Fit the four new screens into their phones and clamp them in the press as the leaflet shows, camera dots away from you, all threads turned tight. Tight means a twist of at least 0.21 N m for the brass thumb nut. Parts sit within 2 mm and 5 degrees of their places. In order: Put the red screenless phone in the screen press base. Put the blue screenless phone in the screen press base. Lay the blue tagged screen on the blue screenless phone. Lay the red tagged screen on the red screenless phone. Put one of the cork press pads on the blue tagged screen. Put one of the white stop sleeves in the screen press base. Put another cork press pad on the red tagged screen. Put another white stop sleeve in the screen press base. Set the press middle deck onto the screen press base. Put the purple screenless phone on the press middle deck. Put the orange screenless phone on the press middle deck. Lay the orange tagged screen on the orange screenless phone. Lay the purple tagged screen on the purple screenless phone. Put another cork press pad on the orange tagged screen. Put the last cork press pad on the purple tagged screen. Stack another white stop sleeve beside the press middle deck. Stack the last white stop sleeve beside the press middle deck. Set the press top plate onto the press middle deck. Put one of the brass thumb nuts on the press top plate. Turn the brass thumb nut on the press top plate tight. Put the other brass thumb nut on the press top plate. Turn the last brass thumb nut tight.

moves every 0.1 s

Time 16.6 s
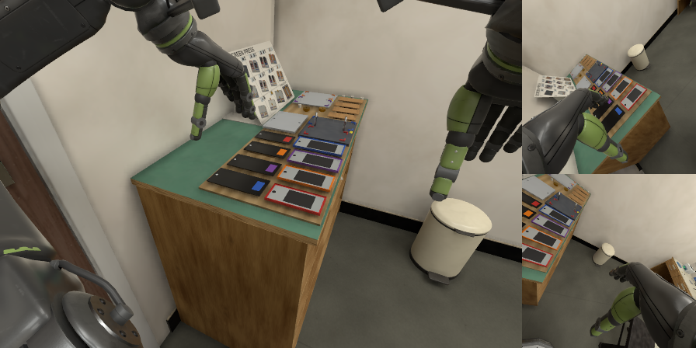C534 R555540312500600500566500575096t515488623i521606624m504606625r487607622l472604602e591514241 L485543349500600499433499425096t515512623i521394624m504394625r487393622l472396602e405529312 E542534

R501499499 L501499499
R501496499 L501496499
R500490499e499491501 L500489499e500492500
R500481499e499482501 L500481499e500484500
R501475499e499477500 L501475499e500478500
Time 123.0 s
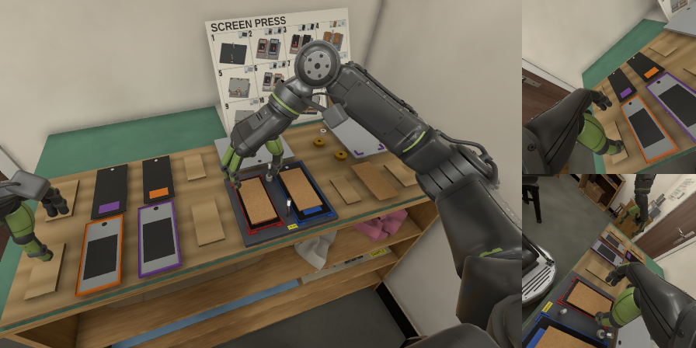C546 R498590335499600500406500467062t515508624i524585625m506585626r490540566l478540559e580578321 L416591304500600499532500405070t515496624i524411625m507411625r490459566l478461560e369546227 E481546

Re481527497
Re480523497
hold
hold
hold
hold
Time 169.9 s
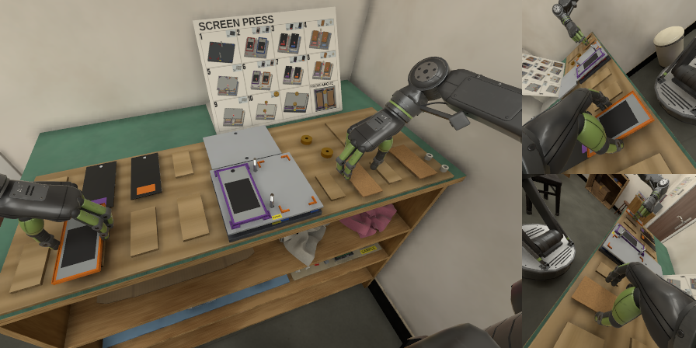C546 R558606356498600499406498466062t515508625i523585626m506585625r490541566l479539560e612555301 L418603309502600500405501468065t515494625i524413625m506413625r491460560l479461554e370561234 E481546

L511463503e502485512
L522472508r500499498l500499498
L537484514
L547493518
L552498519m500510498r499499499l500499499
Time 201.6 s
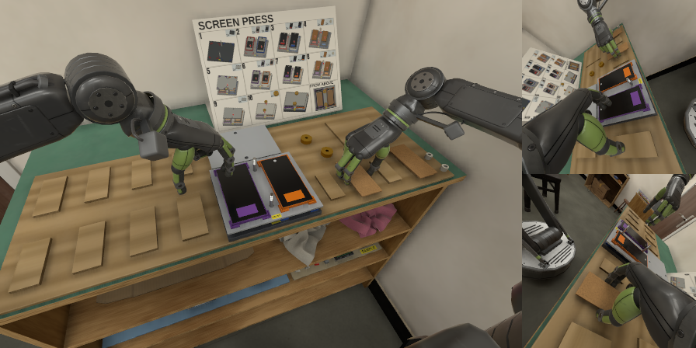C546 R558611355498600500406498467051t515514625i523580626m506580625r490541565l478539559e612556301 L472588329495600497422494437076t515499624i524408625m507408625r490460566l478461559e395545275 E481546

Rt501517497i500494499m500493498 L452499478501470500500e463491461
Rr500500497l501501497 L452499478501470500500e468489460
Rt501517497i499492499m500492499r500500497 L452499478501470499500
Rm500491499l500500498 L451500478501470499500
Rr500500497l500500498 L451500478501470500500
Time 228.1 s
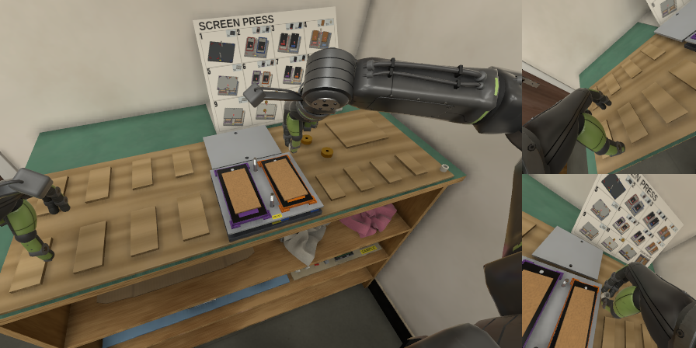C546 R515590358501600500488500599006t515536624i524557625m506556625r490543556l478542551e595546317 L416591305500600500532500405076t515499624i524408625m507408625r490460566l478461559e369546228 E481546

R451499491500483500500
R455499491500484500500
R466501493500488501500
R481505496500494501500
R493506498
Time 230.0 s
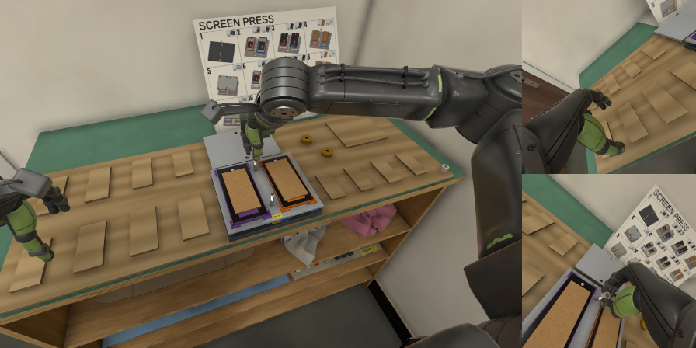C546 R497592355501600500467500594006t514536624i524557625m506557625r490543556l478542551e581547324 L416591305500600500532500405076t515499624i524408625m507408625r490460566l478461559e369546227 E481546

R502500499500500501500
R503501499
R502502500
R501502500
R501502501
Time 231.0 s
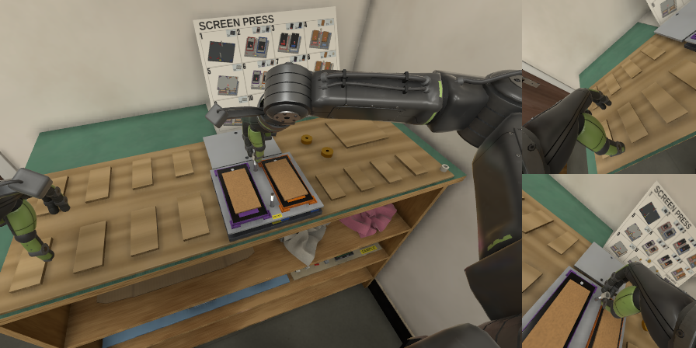C546 R498594356500600500467500594006t514536624i524557625m506557625r490543556l478542551e583549324 L416591305500600500532500405076t515499624i524408625m507408625r490460566l478461559e369546227 E481546

R501502499
R501501499
R501500499
hold
hold
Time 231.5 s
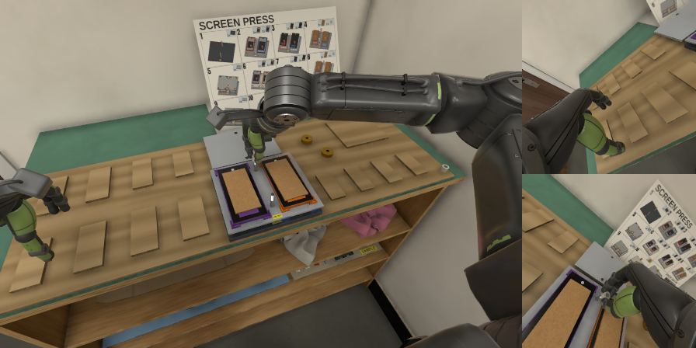C546 R498595355500600500467500594006t514536624i524557625m506557625r490543556l478542551e583549324 L416591305500600500532500405076t515499624i524408625m507408625r490460566l478461559e369546227 E481546

R501507499e500500500
R500514499
R500516499
R501514499t501510497i499493498m500496498
R501508499t500504499i500498499m500499499
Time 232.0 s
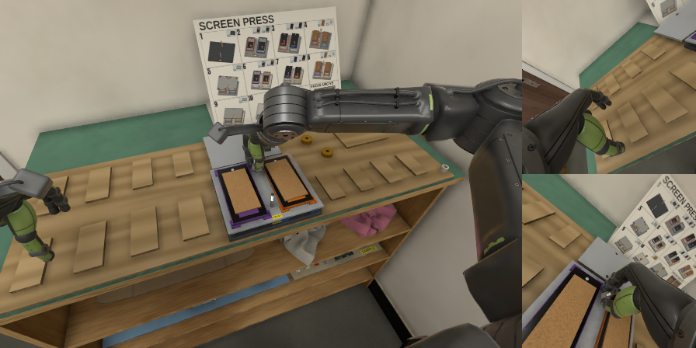C546 R497603355500600500467500594007t514536624i524557625m506557625r490543556l478542551e582551324 L416591305500600500532500405076t515499624i524408625m507408625r490460566l478461559e369546227 E481546

Rt500499500i500501500m500501500
Rt500497500i499503500m500503500
Rt500495500i500505500m500505500
Rt501493500i500508500m500508500r500498504l501498502
R500499500t501495500i500508500r500499503l500499503
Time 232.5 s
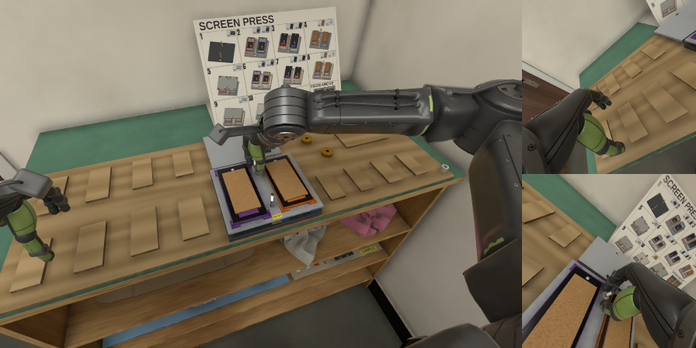C546 R497603355500600500467500594021t514529624i524564625m506565625r490542558l478541552e583552324 L416591305500600500532500405076t515499624i524408625m507408625r490460566l478461559e369546227 E481546

Ri500506500m500503500r500498506l501498505
Rr500500504l500499503
Ri500501500r500500504l501498503
Ri500499500r500500502l501499503
Rm501500500r500500502
Ri500498500r500500502
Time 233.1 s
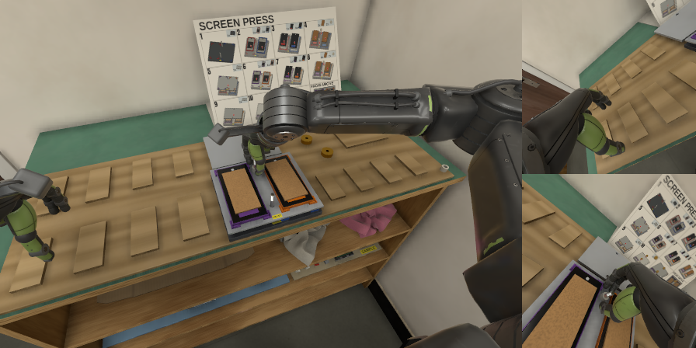C546 R497603356500600500467500594024t515528624i524567625m506566625r490541564l479539558e582552324 L416591305500600500532500405076t515499624i524408625m507408625r490460566l478461559e369546227 E481546

Rl500500501
Rr500499501
Ri500499500r500499501
Re498489500
Re499477499
Re498473498
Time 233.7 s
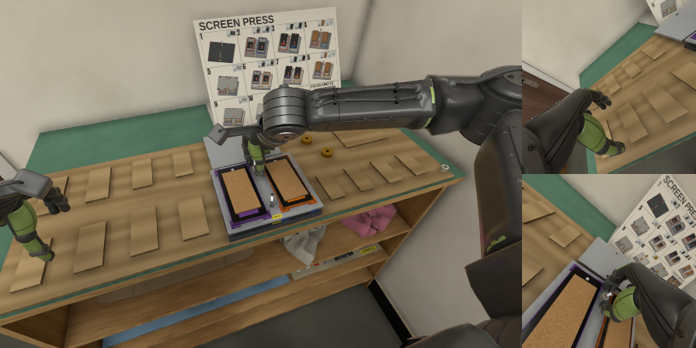C546 R497603356500600500467500594024t515527624i524566625m507566625r490540566l479539559e582547324 L416591305500600500532500405076t515499624i524408625m507408625r490460566l478461559e369546227 E481546

Re496475498
Re494476498
Re493473497
Re492477497
R501499499
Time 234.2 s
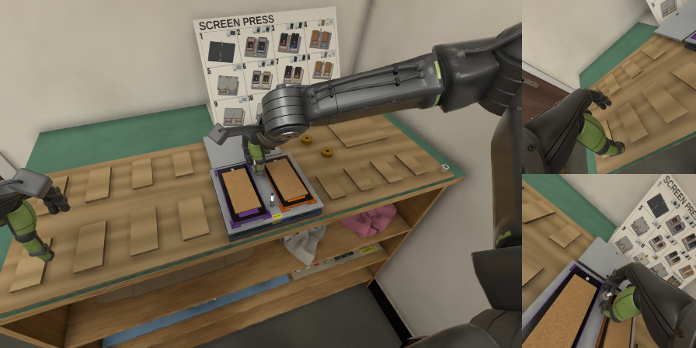C546 R497603356500600500467500595023t515527624i524565625m507566625r490540566l479539559e579533323 L416591305500600500532500405076t515499624i524408625m507408625r490460566l478461559e369546228 E481546

hold
hold
hold
R501489499
R502479499i500501500e502488495
R505471500500502500500
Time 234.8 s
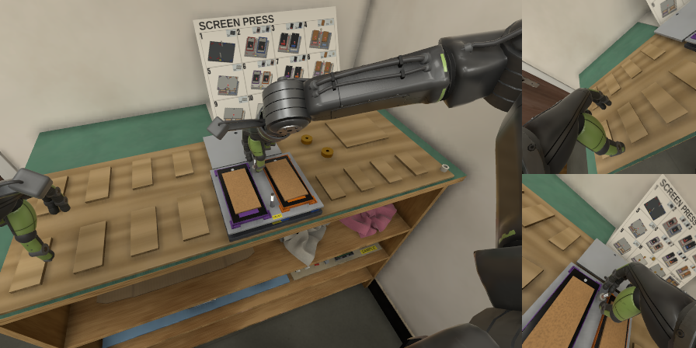C546 R497600355500600500467500595023t515527624i524565625m507566625r490540566l479539559e580531321 L416591305500600500532500405076t515499624i524408625m507408625r490460566l478461559e369546227 E481546

R512470500500505500500
R527480501500513500500
R541493502500521500500
R551499503500526500500e524501487
R554499503500527500500e525501485
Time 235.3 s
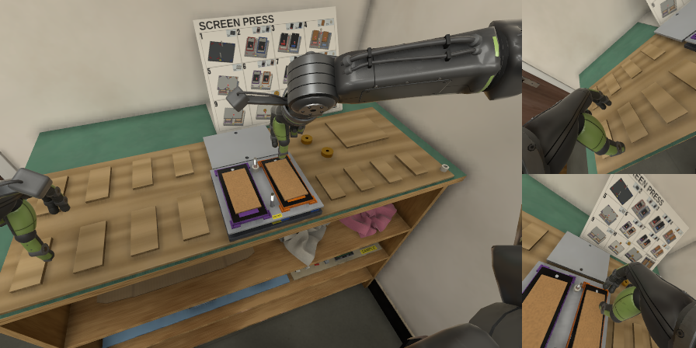C546 R514590356500600500496500600024t515527624i524566625m507566625r490540566l479539559e589528316 L416591305500600500532500405076t515499624i524408625m507408625r490460566l478461559e369546227 E481546

R555499503500528500500
R555500503500528499500
R555500503500528499500
R554500504500528499500e520508486
R555500504500528499500e519507485
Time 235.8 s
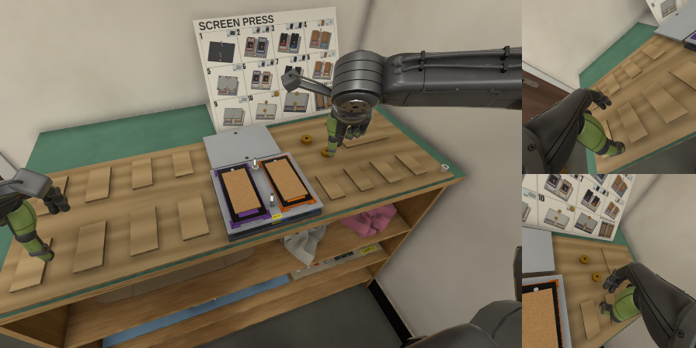C546 R543591358499600500546500589024t515527624i524566625m507566625r490540566l479539559e603532307 L416591305500600500532500405076t515499624i524408625m507408625r490460566l478461559e369546228 E481546

R555499503500528499500e518508485
R555499503500528500500e516510486
R555499504500528500500e514510487
R555499504500528499500
R555500503499528499500
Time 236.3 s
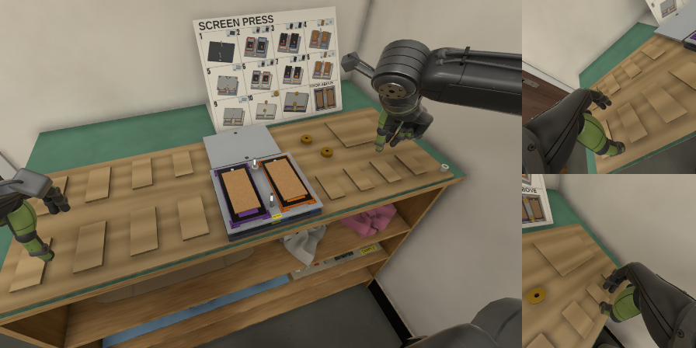C546 R572591361499600500584501554024t515527624i524566625m507566625r490540566l479539559e612538299 L416591305500600500532500405076t515499624i524408625m507408625r490460566l478461559e369546228 E481546

R554500503500527499500
R554499504500528499500
R555499504500528499500
R553500503500528499500e503501496
R547500502500527499500
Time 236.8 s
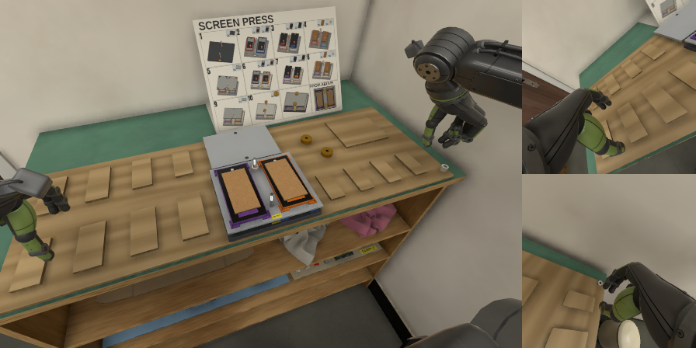C546 R602591363498600500600502505024t515527624i524566625m507566625r490540566l479539559e615542295 L416591305500600500532500405076t515499624i524408625m507408625r490460566l478461559e369546228 E481546

R539501502500525499500
R528509502500516499500
R518517501
R509523500
R503525499500500500500
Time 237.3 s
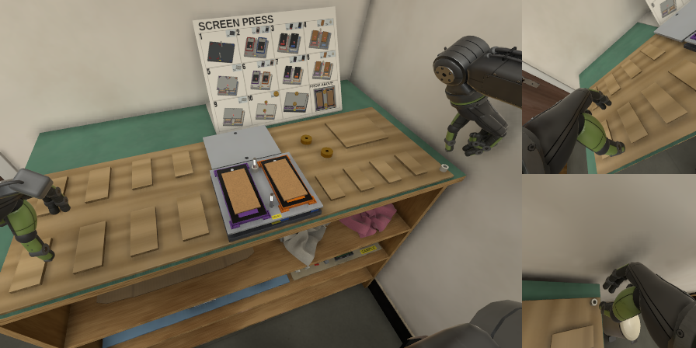C546 R615599364499600500598501481024t515527624i524566625m507566625r490540566l479539559e615544297 L416591305500600500532500405076t515499624i524408625m507408625r490460566l478461559e368546228 E481546

R499521499
R499516499
R499509500
R499503499
hold
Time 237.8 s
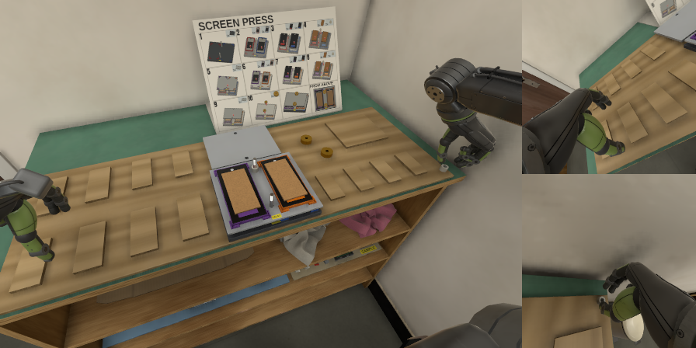C546 R615607364499600499598501481024t515527624i524566625m507566625r490540566l479539559e614546297 L416591305500600500532500405076t515499624i524408625m507408625r490460566l478461559e368546227 E481546

hold
hold
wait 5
R498498499
hold
R499499500
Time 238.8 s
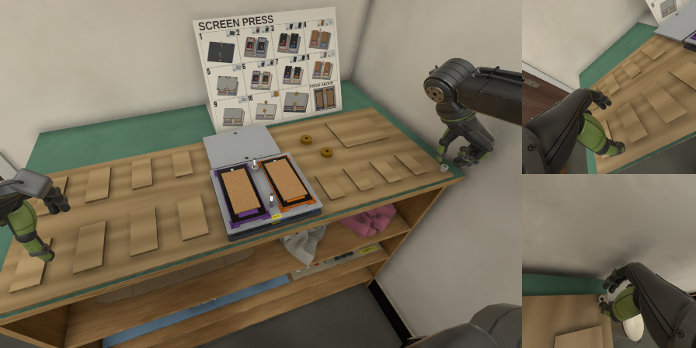C546 R615606364499600500598501481024t515527624i524566625m507566625r490540566l479539559e615546297 L416591305500600500532500405076t515499624i524408625m507408625r490460566l478461559e368546228 E481546

hold
hold
R498504499
R496510498t500504500i500496500m500495500
R496511498
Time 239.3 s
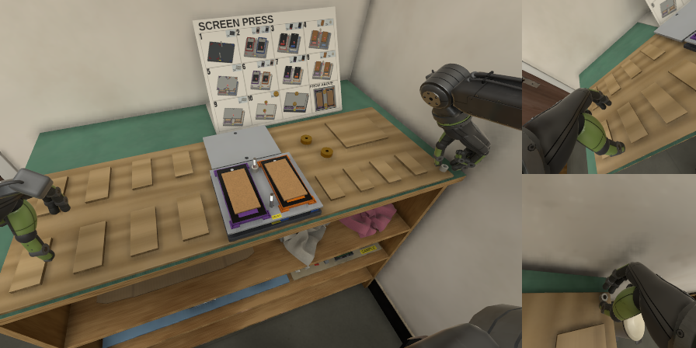C546 R614610364499600499598501481020t515529624i524564625m507563625r490540566l479539559e614546298 L416591305500600500532500405076t515499624i524408625m507408625r490460566l478461559e368546228 E481546

R498508499t500504500i500495500m500495500
R499504499t500503500i500495500m500495500
Rt500503500i500495500m500495500e501506500
Rt500503500i500496500
Rt500502500i499500500
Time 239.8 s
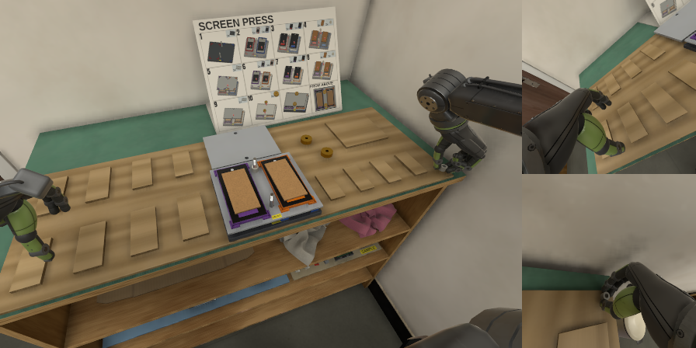C546 R614611364499600500598501481011t515533624i524559626m507557625r490540566l479539559e614548298 L416591305500600500532500405076t515499624i524408625m507408625r490460566l478461559e369546228 E481546

Rt500505499i499497499m499498499r500500499
Rt501507498i499496498m499497498r500500497l500501498
Rt501509497i499494498m500495498
Ri499493498m500495498r500500497l501500497
Rt500508498i499493498r500500497l501500498
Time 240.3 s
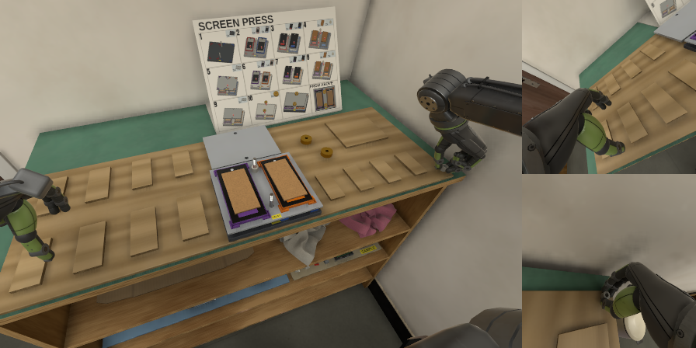C546 R614611364499600500598501481008t516535624i524558625m506556625r490540563l479539556e614548298 L416591305500600500532500405076t515499624i524408625m507408625r490460566l478461559e368546228 E481546

Rt500509497i499493498m499494498r500500497l500500498
Rt500511497i499492498r500500497l500501498e499494500
R499499500e497489502
Rt500513496i498492497m500493497r500501498l500501498e497489502
Re497491502
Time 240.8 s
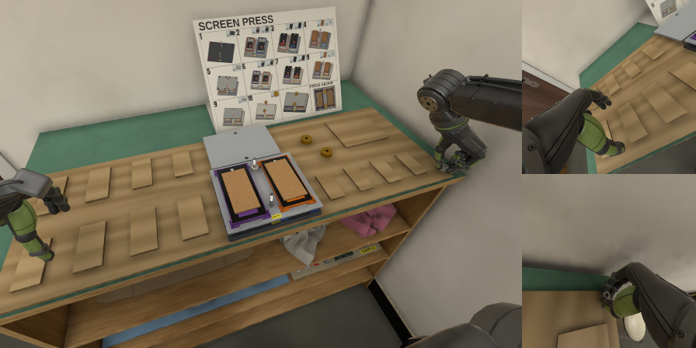C546 R614612364499600500598501481006t516536624i524558626m506556625r490541559l479540553e613545299 L416591305500600500532500405076t515499624i524408625m507408625r490460566l478461559e368546228 E481546

Rt499508498i498494498m500495498r500501498l500501498
Rt499509497i498493497m500494497
Rt499511496i498492497r499501498
Rt499512496i498491497m500493497l500501499
Rr500501499
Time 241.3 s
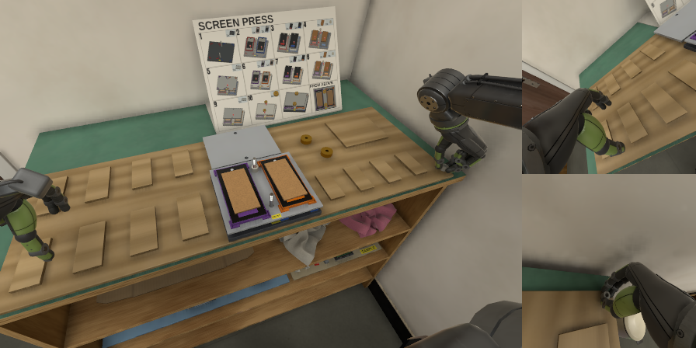C546 R614611364499600500598501481006t516536624i524558626m506556625r490542556l478542551e613543299 L416591305500600500532500405076t515499624i524408625m507408625r490460566l478461559e368546228 E481546

R499498499r500501499
R499491499t499512496
R499481499e504503495
R499470499t499508497i499495498m500495497r500501500e505502493
R499463498e504500494
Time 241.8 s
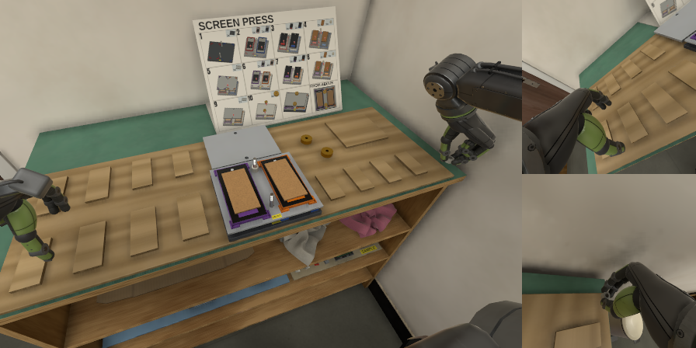C546 R614602364499600500598501481007t515535624i524557625m506556625r490543556l478542551e614544297 L416591305500600500532500405076t515499624i524408625m507408625r490460566l478461559e368546228 E481546

R495461498t500509497i499495498
R489465496500499499500t500512496i499494498m500494497
R478476493500489499500t500514496i499493498m499493497
R468489489500479500500
R459496486500474500500
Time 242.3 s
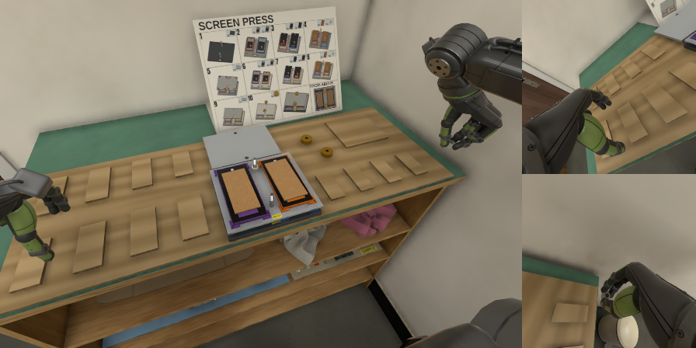C546 R603590360499600500600501502006t514535624i524557625m505556625r490543556l478542551e616543294 L416591305500600500532500405076t515499624i524408625m507408625r490460566l478461559e369546228 E481546

R452498484500472500500t500508497i498495498m500495498
R449499483500472500500t500509497e502497496
R448499483500472501500t500511496m500494497
R448499483500472501500t501513496i499493498m500493497
R449500483499472500500t501514495i499493497
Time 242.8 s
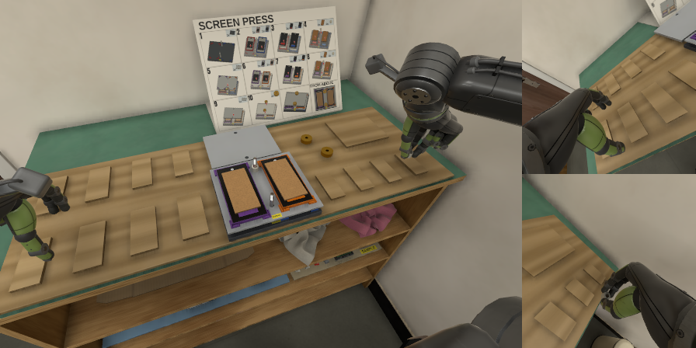C546 R576590351500600500586500552006t514535624i524557625m506556625r490543556l478542551e617542293 L416591305500600500532500405076t515499624i524408625m507408625r490460566l478461559e369546228 E481546

R449500483499472500500
R448499484500472501500
R449499484500472501500e489486511
R449499483499472501500
R449499483499472501500
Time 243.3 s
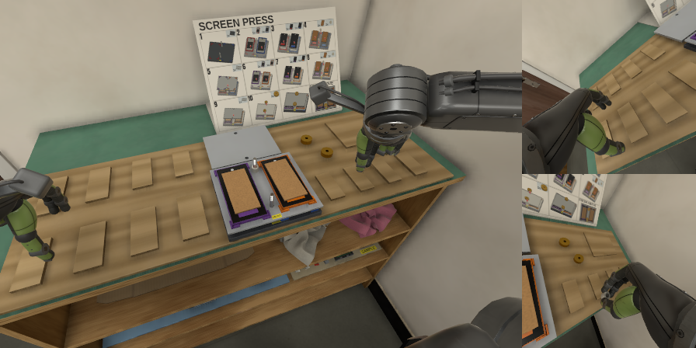C546 R549590343501600500548499588006t515536624i524557625m506556625r490543556l478542551e611536300 L416591305500600500532500405076t515499624i524408625m507408625r490460566l478461559e369546228 E481546

R449500484500472501500
R448500484500471501500e478483516
R448499484500472500500e476483518
R449499484500472500500e474486518
R449500484499472501500e474489517
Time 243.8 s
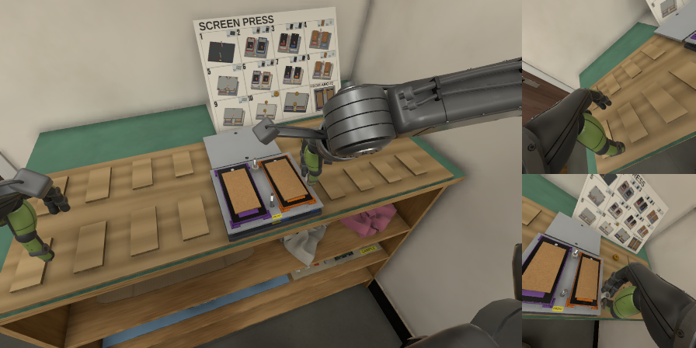C546 R524590335502600501503499600006t515536624i524557625m506556625r490543556l478542551e599528309 L416591305500600500532500405076t515499624i524408625m507408625r490460566l478461559e369546228 E481546

R453499485499473501500e475491514
R459500487500476501500e478494512
R472503491500484501500
R486506496500493501500
R495505499t500510497i498494498
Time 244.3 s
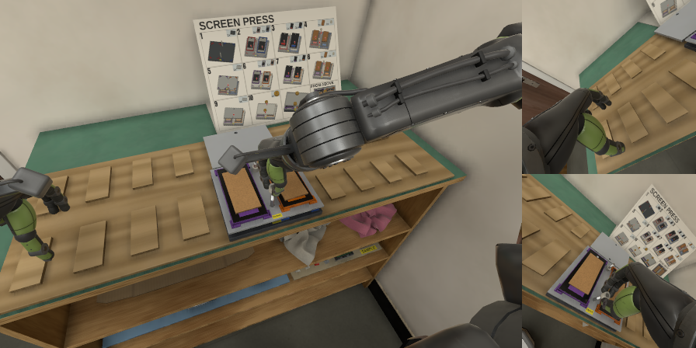C546 R506592329501600501468499595006t515536624i524557625m506556625r490543556l478542551e588525315 L416591305500600500532500405076t515499624i524408625m507408625r490460566l478461559e369546228 E481546

R499502499t500508498i499495499m500494497
R500501499
Ri499495498m500495497
R500499500
hold
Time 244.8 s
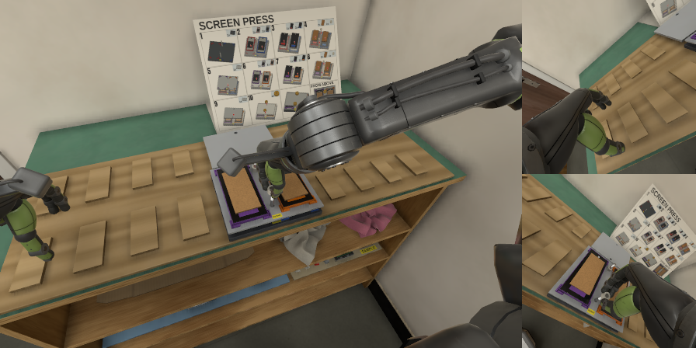C546 R506592329501600501468499595007t514534624i524556625m506556625r490543556l478542551e588526316 L416591305500600500532500405076t515499624i524408625m507408625r490460566l478461559e369546228 E481546

hold
hold
hold
hold
R502500499
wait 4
R501501499499500500500
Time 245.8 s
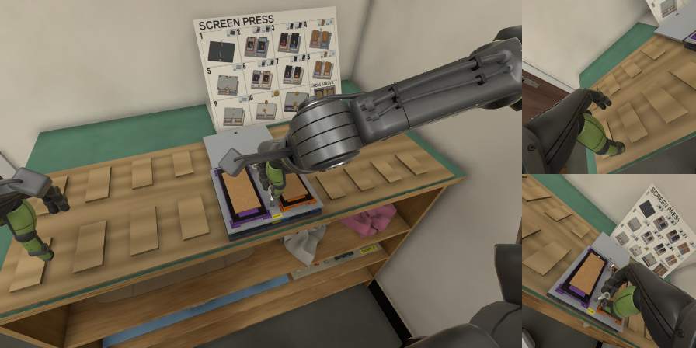C546 R506592329501600501468499595007t514534624i524556625m506556625r490543556l478542551e588526316 L416591305500600500532500405076t515499624i524408625m507408625r490460566l478461559e369546228 E481546

R501502499
R501502500
R501501501
R502502501
R502502501
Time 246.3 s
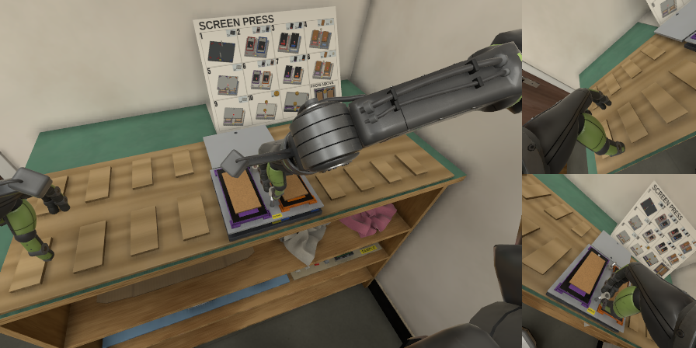C546 R506594330501600500468500595007t514534624i524556625m506556625r490543556l478542551e588527316 L416591305500600500532500405076t515499624i524408625m507408625r490460566l478461559e369546228 E481546

hold
R501501500
R501502500
R500502499
R500502499
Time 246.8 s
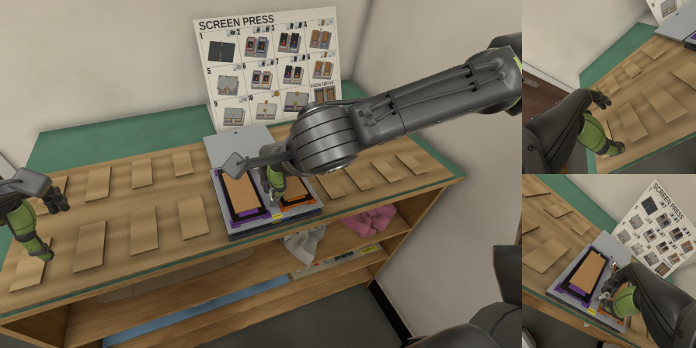C546 R506595330501600500468500595007t514534624i524556625m506556625r490543556l478542551e588528316 L416591305500600500532500405076t515499624i524408625m507408625r490460566l478461559e369546228 E481546

R501501499
R501500499
hold
hold
R501507499
R501514499t501510497m500495498
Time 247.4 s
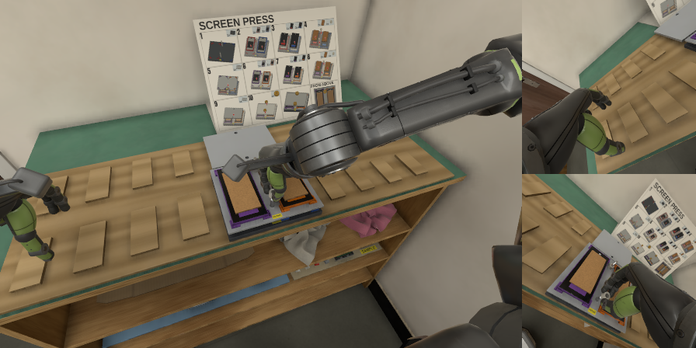C546 R507597330501600500468500595007t514535624i524557625m506556625r490543556l478542551e588529317 L416591305500600500532500405076t515499624i524408625m507408625r490460566l478461559e369546228 E481546

R500516499
R500514499t500508498i499496499m500496499
R501508499t500503499i500499499m500499499
Rt500499500i500501500m500501500
R501499499t500496500i500503500m500503500
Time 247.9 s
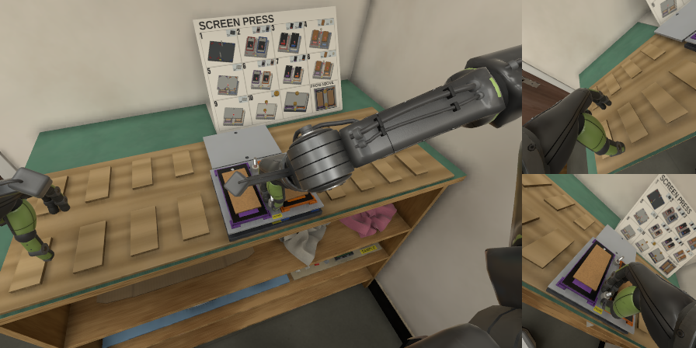C546 R507603330501600500468500595009t515534624i524558625m506557625r490543556l478542551e587532318 L416591305500600500532500405076t515499624i524408625m507408625r490460566l478461559e369546228 E481546

Rt500495500i500505500m500505500
Rt500494500i500507500m500509500r500498503l501498502
Rt500497500m500507500r500499503l500499503
Rm500503500r500498506l501498505
Rr500499504l500499503
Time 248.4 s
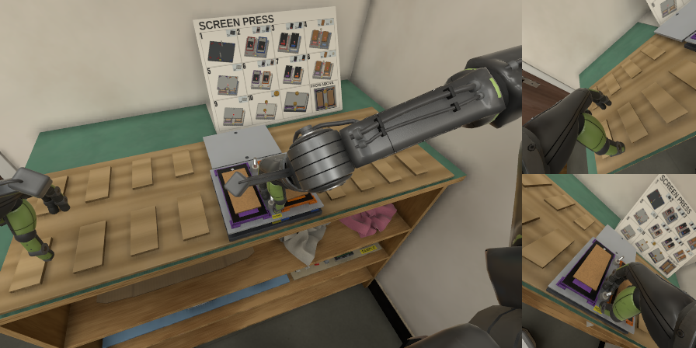C546 R507603330501600500468500595023t514528624i524566625m506566625r490541560l478540554e587532318 L416591305500600500532500405076t515499624i524408625m507408625r490460566l478461559e369546228 E481546

Ri499500500l501498503
Rr500500502l501499503
Rr500500502
Rr500500502l500500502
Rr500500502
hold
R500497499 L501499501500501500500t500499500
R500489499e502492497 L506500508501504499500t500495500i500503500m500502499
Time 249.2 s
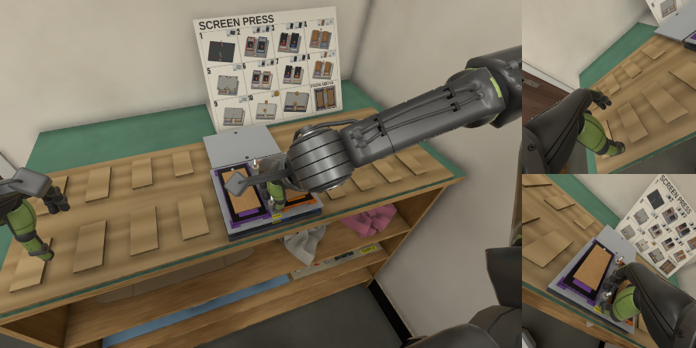C546 R506602330501600500468500595023t515528624i523566625m506566625r490541565l479539559e587532318 L416591305500600500532500405076t515499624i524408625m507408625r490460566l478461559e369546228 E481546

R501480500t500493500i500506500m500507500e504487494 L513501516502508499500t500497500m500503500
R501472503t500482500i500518500m500518500e506485491 L521501527502512499500t500494500i500503500m500503500
R501470510499503500500t501483500i500517500m500517500 L527502536503516499500t499500500i500501500m500501500
R502480525496512501500 L531503541504519499500t500501500
R502492541494520501500t500496500 L532503543505520499500t500502500e512501535
